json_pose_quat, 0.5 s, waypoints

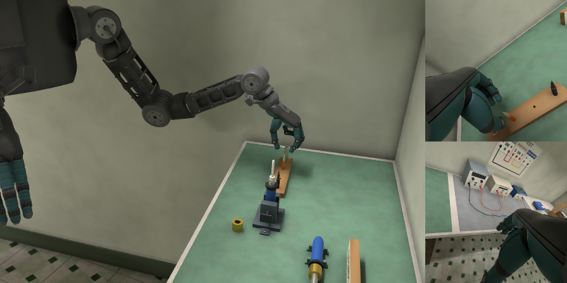R 605 -84 287, 0 0 -100, 100 0 0, 96, tips 15 -12 123, 21 106 124, 4 106 125, -13 107 122. L 417 659 96, 0 0 -100, -77 -64 0, 28, tips 15 -25 124, 23 -69 125, 6 -69 125, -10 -40 66. Base. Camera 1217 -104 633, -76 48 -43, 53 85 0
{"right": {"position": [0.605, -0.084, 0.287], "rotation": [0.000, -0.707, -0.707, 0.000], "gripper": 0.096, "thumb": [0.015, -0.012, 0.123], "index": [0.021, 0.106, 0.124], "middle": [0.004, 0.106, 0.125], "ring": [-0.013, 0.107, 0.122]}, "left": {"position": [0.417, 0.659, 0.096], "rotation": [0.002, -0.907, 0.422, 0.001], "gripper": 0.028, "thumb": [0.015, -0.025, 0.124], "index": [0.023, -0.069, 0.125], "middle": [0.006, -0.069, 0.125], "ring": [-0.010, -0.040, 0.066]}, "base": [0.000, 0.000, 0.000]}

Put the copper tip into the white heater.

{"left": {"position": [0.417, 0.658, 0.068], "rotation": [0.002, -0.907, 0.422, 0.002], "gripper": 0.016, "thumb": [0.015, -0.032, 0.124], "index": [0.023, -0.062, 0.125], "middle": [0.006, -0.062, 0.125], "ring": [-0.010, -0.041, 0.066]}}
